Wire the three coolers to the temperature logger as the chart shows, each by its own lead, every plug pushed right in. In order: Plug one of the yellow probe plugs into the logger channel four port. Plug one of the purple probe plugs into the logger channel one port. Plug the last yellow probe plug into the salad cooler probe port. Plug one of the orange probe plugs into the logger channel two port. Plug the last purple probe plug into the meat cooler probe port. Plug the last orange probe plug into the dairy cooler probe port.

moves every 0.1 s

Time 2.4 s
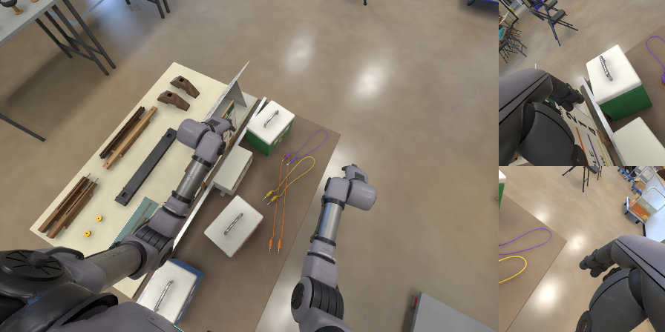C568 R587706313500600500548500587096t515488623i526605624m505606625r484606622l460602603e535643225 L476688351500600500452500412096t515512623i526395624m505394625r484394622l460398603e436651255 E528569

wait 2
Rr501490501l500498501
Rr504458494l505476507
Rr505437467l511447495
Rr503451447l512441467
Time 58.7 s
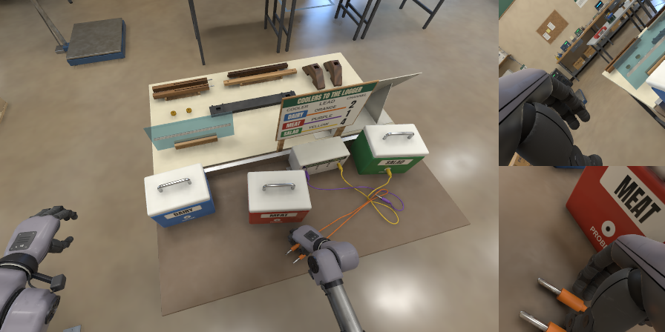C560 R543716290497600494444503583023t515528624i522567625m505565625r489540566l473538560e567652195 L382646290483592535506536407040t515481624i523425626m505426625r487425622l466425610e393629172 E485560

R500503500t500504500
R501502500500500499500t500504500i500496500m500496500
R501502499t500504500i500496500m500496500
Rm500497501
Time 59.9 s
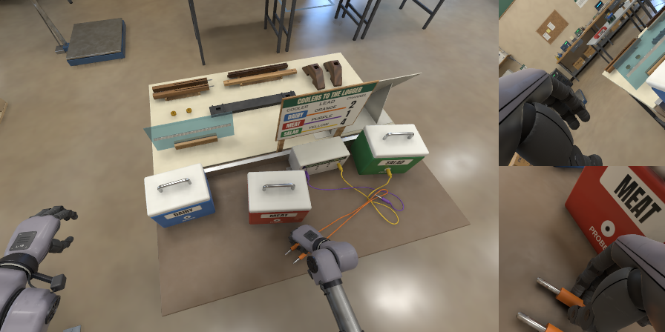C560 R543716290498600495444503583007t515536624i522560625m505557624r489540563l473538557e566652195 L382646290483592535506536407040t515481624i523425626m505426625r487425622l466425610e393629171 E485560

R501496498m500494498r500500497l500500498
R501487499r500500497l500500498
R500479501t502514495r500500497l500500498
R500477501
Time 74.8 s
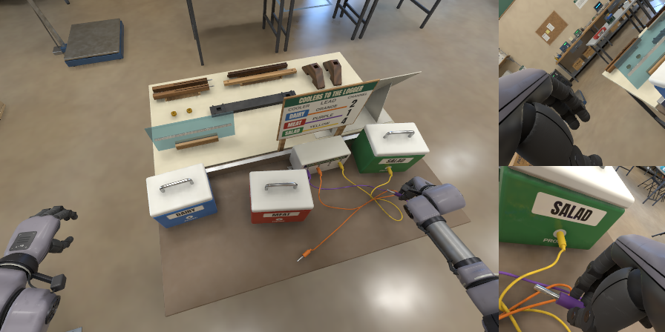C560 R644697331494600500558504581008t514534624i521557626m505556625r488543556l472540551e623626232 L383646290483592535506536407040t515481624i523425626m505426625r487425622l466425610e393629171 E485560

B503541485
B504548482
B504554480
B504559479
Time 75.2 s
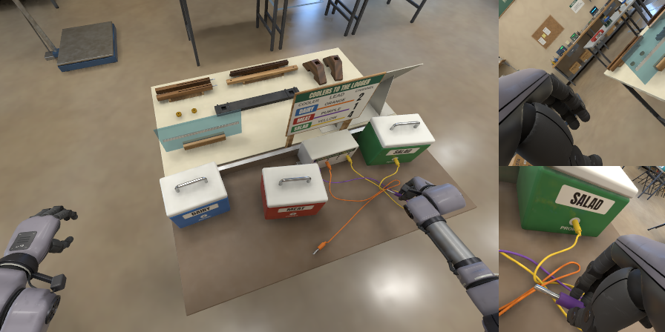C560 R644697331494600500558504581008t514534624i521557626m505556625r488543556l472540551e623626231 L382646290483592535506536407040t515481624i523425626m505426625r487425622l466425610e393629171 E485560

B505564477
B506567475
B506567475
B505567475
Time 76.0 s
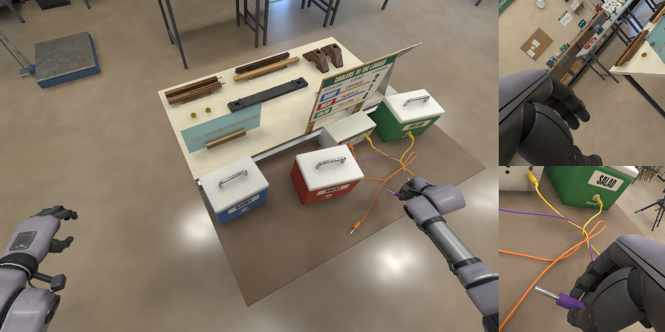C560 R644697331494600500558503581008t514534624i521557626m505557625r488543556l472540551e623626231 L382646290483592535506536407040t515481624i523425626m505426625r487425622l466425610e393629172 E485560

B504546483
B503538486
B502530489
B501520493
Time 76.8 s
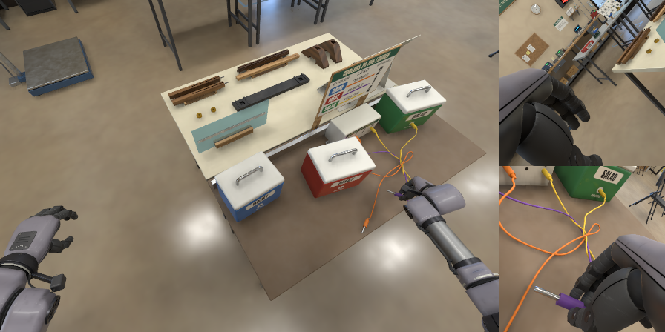C560 R644697331494600500558503581008t514534624i521557626m505557625r488543556l472540551e623626231 L382646290483592535506536407040t515481624i523425626m505426625r487425622l466425610e393629171 E485560

hold
hold
hold
R492499497500504500500
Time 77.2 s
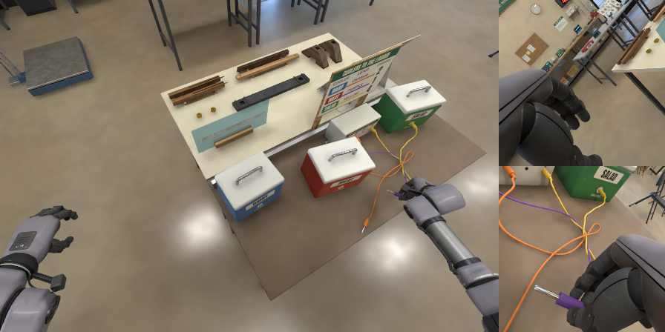C560 R644697331494600500558503581008t515534624i521557626m505557625r488543556l472540551e623626231 L382646290483592535506536407040t515481624i523425626m505426625r487425622l466425610e393629171 E485560

R483498494500508500500
R474499490501512500500
R469499488501515500500
R467500486500516500500t502513496i499492497m500495498
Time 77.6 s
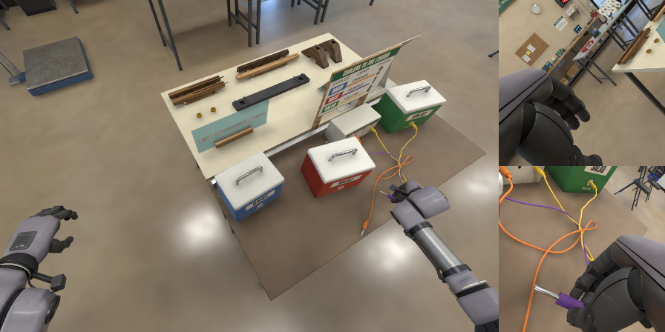C560 R634696327494600502571503570008t515534624i521557626m505557625r488543556l472540551e619631227 L382646290483592535506536407040t515481624i523425626m505426625r487425622l466425610e393629172 E485560

R465501486500517500500t503514496m500494498
R465503487501517499500t503515495i499491496
R465505487501517499500
R465508489500517500500m500494497
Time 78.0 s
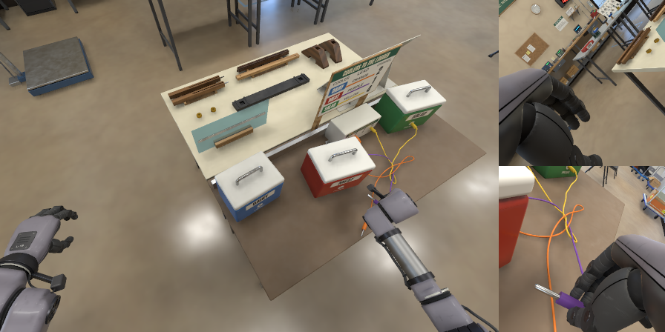C560 R621697322496600505585501552007t515534624i521557626m505556625r488543556l472540551e605642224 L382646290483592535506536407040t515481624i523425626m505426625r487425622l466425610e393629172 E485560

R466510492500516500500
R467512494500516500500
R469514496500515499500
R475513499500512499500
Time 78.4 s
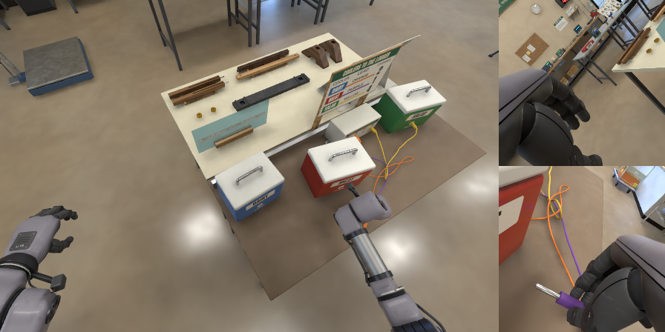C560 R606701319497600507595501530007t515534624i521557625m505556625r488543556l472540551e586651226 L382646290483592535506536407040t515481624i523425626m505426625r487425622l466425610e393629172 E485560

R481510501500509500500
R492505501
R498502500
hold
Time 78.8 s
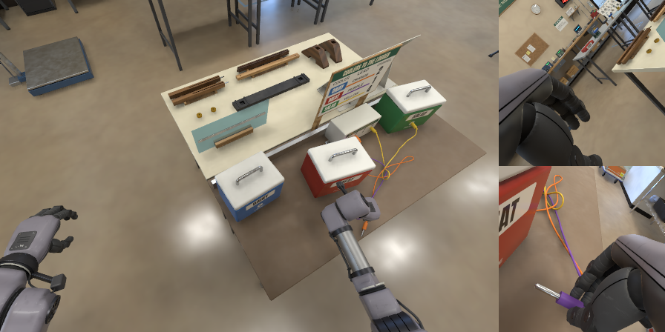C560 R600705319499600507598500519007t515534624i521557625m505556625r488543556l472540551e579652229 L382646290483592535506536407040t515481624i523425626m505426625r487425622l466425610e393629172 E485560

R500500500500500500500
R500500502
R498500508499501500500
R496500514498501499500
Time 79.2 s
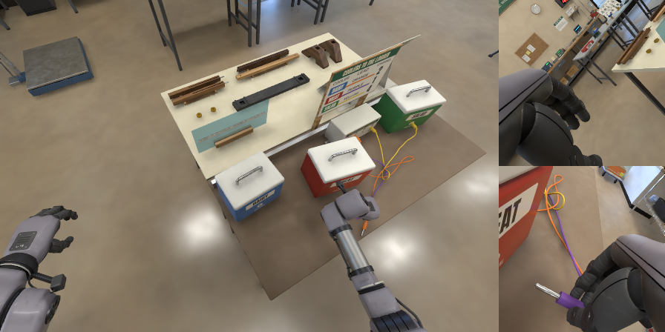C560 R600705320499600507598500519007t515534624i521557625m505556625r488543556l472540551e578652230 L382646290483592535506536407040t515481624i523425626m505426625r487425622l466425610e393629172 E485560

R494500519
R494500519498500500500
R496500518498500499500
R496500518
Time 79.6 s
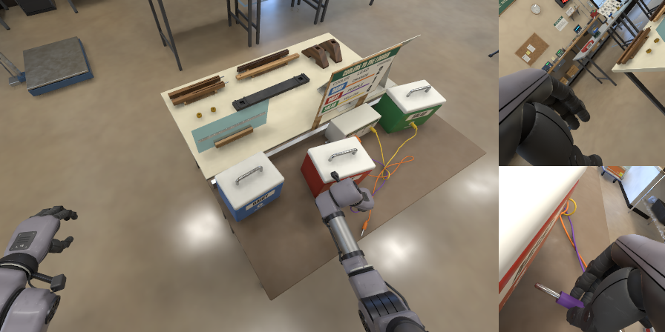C560 R597705328500600503598499518007t515534624i521557625m505556625r488543556l472540551e574651240 L382646290483592535506536407040t515481624i523425626m505426625r487425622l466425610e393629172 E485560

R495500515499500500500
R496500512
R498500506t501514495
R499500502
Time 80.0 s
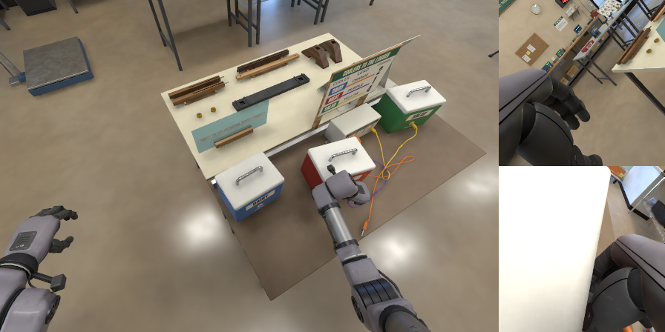C560 R596705334500600502598500518007t515534624i521557625m505556625r488543556l472540551e571650246 L382646290483592535506536407040t515481624i523425626m505426625r487425622l466425610e393629171 E485560

hold
Rt501512497i499492498m500496498
Rt501513496i499492497m500495498
Rt503522492i499487495m500491495r500499501l500500501
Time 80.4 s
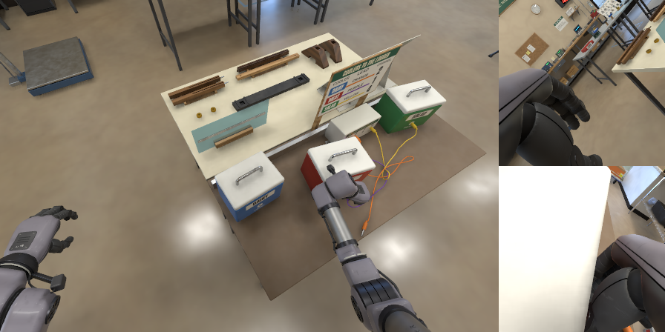C560 R596705334500600503598500518007t515534624i521557626m505556625r488543556l472540551e571650246 L382646290483592535506536407040t515481624i523425626m505426625r487425622l466425610e393629171 E485560

R500500501t504529487i499484493m500487493
R498499504i499484493
R496497507i499483493r500501500l500500499
R494497509t504530486i499482492m500486493
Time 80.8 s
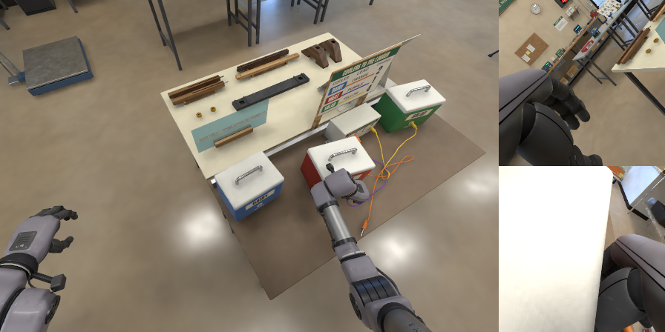C560 R595705334500600502598499518006t514535624i521557626m505556625r488542556l472540552e570650247 L382646290483592535506536407040t515481624i523425626m505426625r487425622l466425610e393629172 E485560

R494497511501500500500t505534484i498480491m500484492
R495497511t506537481i498477489m500482490
R497499507t505530486i499482492m500485492
R499500503t502510497i499494498m500495498
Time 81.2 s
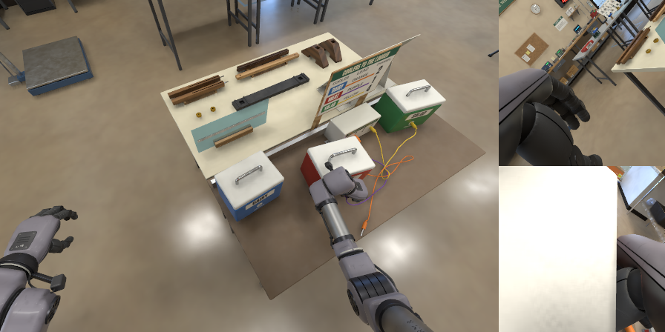C560 R595705336501600502598499518006t514536624i521557626m505556625r488543556l472540551e569649249 L382646290483592535506536407040t515481624i523425626m505426625r487425622l466425610e393629172 E485560

R500500501t500499500i500501500m500500499
R500500500503496501500m500501500
R501500498505493502500t500499500i500501500
R501500497506493502500m500501500
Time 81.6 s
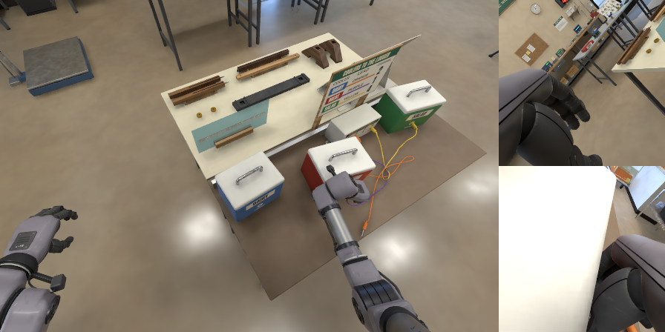C560 R595705335499600507597500524010t514533624i522560626m505558625r488543556l472540551e571650245 L382646290483592535506536407040t515481624i523425626m505426625r487425622l466425610e393629172 E485560

R501501497506493502500t500497500i500502500m500503500
R500501498504495502500t500497499i500503499
hold
Rt501500500m500501500r500499502l500499502
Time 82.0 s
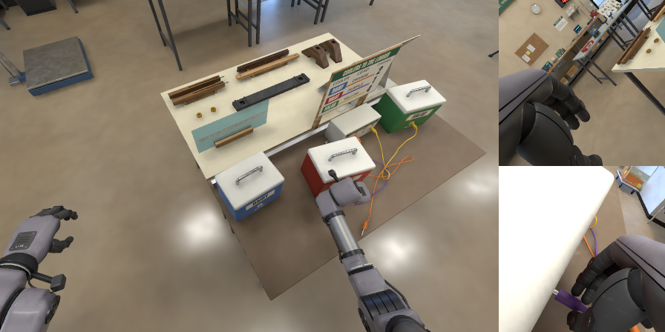C560 R595705335496599512596500530016t514531623i522562625m505561625r488543556l472540551e574651240 L382646290483592535506536407040t515481624i523425626m505426625r487425622l466425610e393629171 E485560

Ri500498500m500498500r501497510l501497509
Rt501503501i500496500m500495500
Rt501503501i500495500m500495500
Rt500504500i500495500m500495500
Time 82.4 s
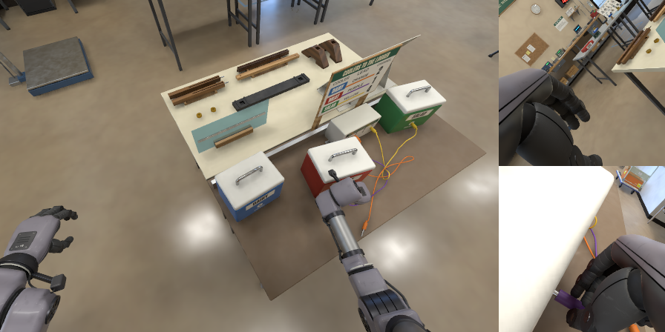C560 R595705335496599512596500529010t515533625i522559626m505556626r489540566l473537559e574651240 L382646290483592535506536407040t515481624i523425626m505426625r487425622l466425610e393629171 E485560

Rt500505500i500500499m500495500
Rt500502499i500498499m500499499
Rt502517494i499491497m500493496r500500498l500501499
Rt504531486i499483494m500485491r500500497l500500497
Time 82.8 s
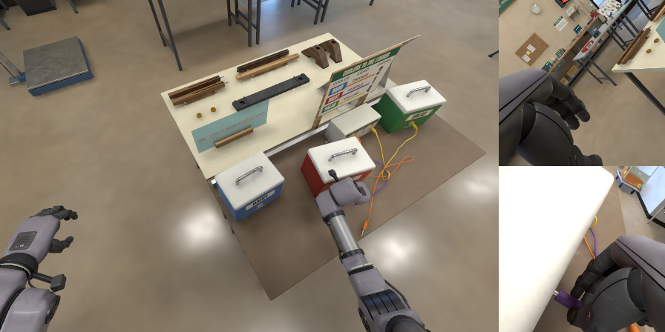C560 R595705335496599512596500529006t515535624i521558625m505555625r489540565l473538559e574651240 L382646290483592535506536407040t515481624i523425626m505426625r487425622l466425610e393629171 E485560

Rt506539479i498479491m500481488r500500497
R500500501t506539479i498479490m500481488r500500497l500500497
R499500502r500500497
R496499506t505533483i498481492m500483491r500500497l500500498
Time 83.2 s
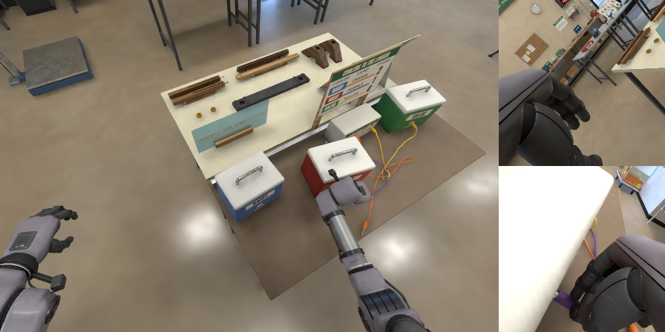C560 R595705335496599511596500529001t514539623i521556625m505554625r489540561l473538555e574651240 L382646290483592535506536407040t515481624i523425626m505426625r487425622l466425610e393629172 E485560

R493498510t505528487i499485494m500486493r500500497l500500498
R491498515t504522491i499487496m500488494r500501498l500501498
R489498519t503513495i499491497m500490494
R489498519t503508498i499493498m500492496l500501500
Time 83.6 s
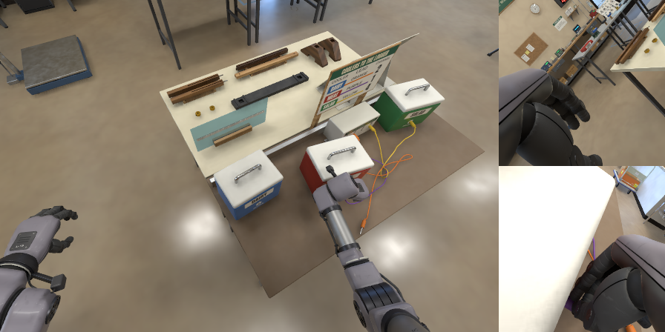C560 R594704336498600509596500528000t513542622i521555625m505554626r488541559l473538553e572650244 L383647290483592534506536407040t515481624i523425626m505426625r487425622l466425610e393629172 E485560

Rt502502500i500496499m500495498r500500501
Rt502501500i500497499m500496498r500500502l500500502
hold
R490499518t501501500i500497499m500497498r500500502
R493499513i500499500m500499500r500500499l500500499
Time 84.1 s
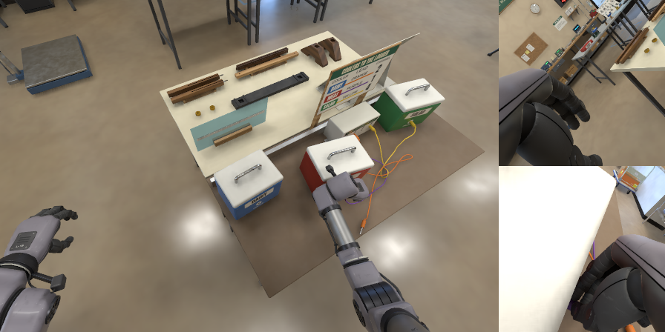C560 R595704336498600508596500528000t514541622i521556625m505554626r488541561l473538555e571650245 L383647290483592534506536407040t515481624i523425626m505426625r487425622l466425610e393629172 E485560

R496500508t500501500i500500501m500501500
R498500504t500499500i500501500
R500501500m500501500
R500502500t500498500i500501499m500502500
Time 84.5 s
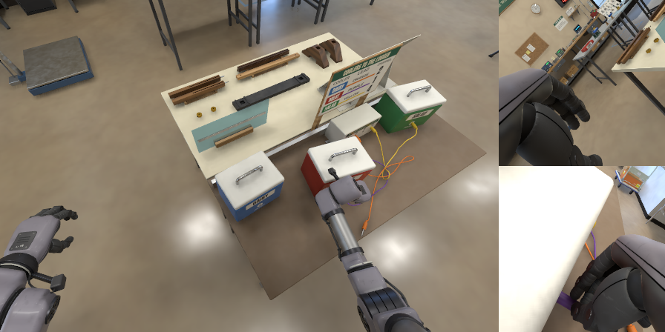C560 R595704335497599511596500529001t514541622i521558626m505555626r488541559l473538554e574651240 L382646290483592535506536407040t515481624i523425626m505426625r487425622l466425610e393629172 E485560

R500500500t500496500i500503499m500504500
R501490495t500490501i501507500m500510500r500500502l500500501
R504478487t501485501i501509500m500514499r500499504l500499503
R509472476t501490502i501506501m500508500r500499505l500499504
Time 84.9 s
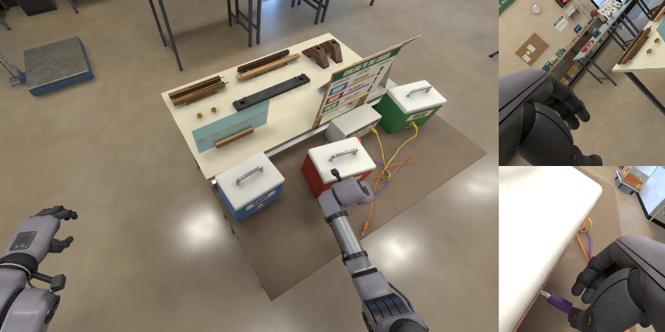C560 R596701333496599512596500529013t514534623i522563625m505562626r488541560l473538555e577651237 L382646290483592535506536407040t515481624i523425626m505426625r487425622l466425610e393629171 E485560

R511471468t501496501i500502500m500502500r500499504l500500504
R510478468l500500502
R508488474l500500501
R505495485r500500501
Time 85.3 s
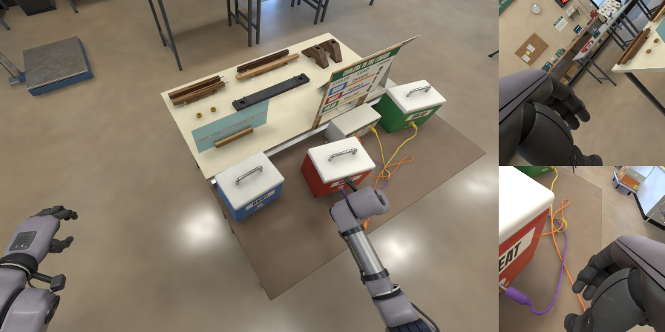C560 R599690321496599512596500529025t515527624i522566625m505567625r489540565l473538559e587650225 L382646290483592535506536407040t515481624i523425626m505426625r487425622l466425610e393629171 E485560

hold
hold
hold
hold
hold
